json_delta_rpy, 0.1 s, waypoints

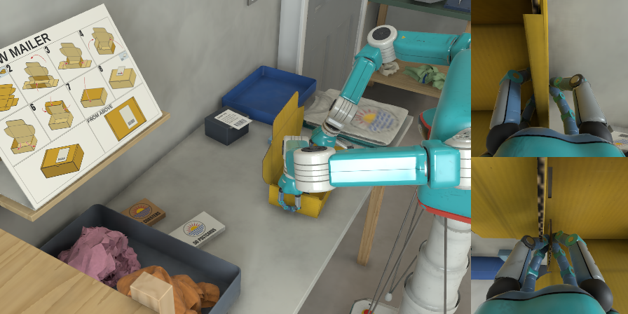R 472 -96 844, 38 0 -92, 65 71 27, 0, tips 0 -6 123, 9 0 122, 0 7 122, -8 0 122. L 454 137 816, -2 1 -100, -70 72 2, 22, tips 0 9 120, 22 0 120, 0 -26 120, -5 0 119. Base. Camera 115 1286 1868, 33 -73 -59, -91 -42 1

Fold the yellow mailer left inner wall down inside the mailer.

{"right": {"position": {"x": -0.5, "y": 0.7, "z": -0.8}, "rotation": {"roll": 0.1, "pitch": 0.0, "yaw": 0.3}, "thumb": {"thumb_x": 0.0, "thumb_y": 22.9, "thumb_z": -17.8}, "index": {"index_x": -29.8, "index_y": 0.0, "index_z": -24.9}, "middle": {"middle_x": 0.0, "middle_y": -31.1, "middle_z": -26.9}, "ring": {"ring_x": 30.9, "ring_y": 0.0, "ring_z": -27.0}}, "left": {"position": {"x": -0.3, "y": -1.4, "z": -0.4}, "rotation": {"roll": -1.1, "pitch": 0.1, "yaw": -0.3}, "grip": 0.23, "thumb": {"thumb_x": 0.0, "thumb_y": 3.0, "thumb_z": 2.0}, "index": {"index_x": 4.0, "index_y": 0.0, "index_z": 2.0}, "middle": {"middle_x": 0.0, "middle_y": -8.0, "middle_z": 2.0}, "ring": {"ring_x": -1.0, "ring_y": 0.0, "ring_z": 1.0}}, "base": {"forward": 0.1, "left": 0.0, "turn_left": 0.0}}
